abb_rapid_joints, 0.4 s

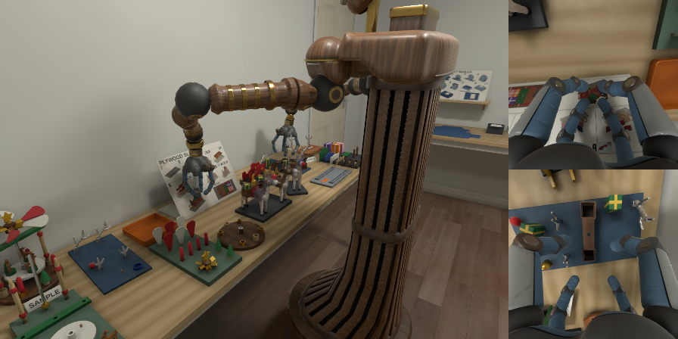R joints 67 84 -110 97 85 -63 83, 667 -422 99, 8 13 -99, 62 -78 -5, 107, tips 0 -68 179, 56 0 179, 0 59 179, -57 0 179. L joints 60 92 -116 105 85 -64 -4, 628 373 112, -1 0 -100, -65 76 0, 34, tips 0 27 178, 27 0 179, 0 -26 178, -26 0 179. Torso joints 386. Base. Camera -379 1232 711, 58 -73 -35, -79 -61 -2
T_ROB_R: MoveAbsJ [66.8,84.0,-110.2,96.8,85.3,-62.7,82.7], vmax, fine, tool0;
T_ROB_R: g_MoveTo 107.0;
T_ROB_R: Set_thumb [0.0,-67.7,179.0];
T_ROB_R: Set_index [56.3,0.0,179.2];
T_ROB_R: Set_middle [0.0,58.9,179.4];
T_ROB_R: Set_ring [-57.2,0.0,179.3];
T_ROB_L: MoveAbsJ [59.7,92.2,-116.5,104.8,85.4,-64.0,-4.2], vmax, fine, tool0;
T_ROB_L: g_MoveTo 33.6;
T_ROB_L: Set_thumb [0.0,26.9,178.3];
T_ROB_L: Set_index [26.8,0.2,178.7];
T_ROB_L: Set_middle [-0.1,-26.4,178.4];
T_ROB_L: Set_ring [-26.1,0.3,178.6];
Set_torso [386.0];
Set_base [0.0,0.0,0.0];

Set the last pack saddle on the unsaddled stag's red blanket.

T_ROB_R: g_MoveTo 70.2;
T_ROB_R: Set_thumb [0.0,-47.7,179.1];
T_ROB_R: Set_index [42.6,0.0,179.3];
T_ROB_R: Set_middle [0.0,39.0,179.4];
T_ROB_R: Set_ring [-43.3,0.0,179.3];
T_ROB_L: g_MoveTo 34.1;
T_ROB_L: Set_thumb [0.0,27.0,178.3];
T_ROB_L: Set_index [27.1,0.2,178.4];
T_ROB_L: Set_middle [-0.1,-26.8,178.5];
T_ROB_L: Set_ring [-26.5,0.3,178.7];
Set_base [0.0,0.1,0.0];
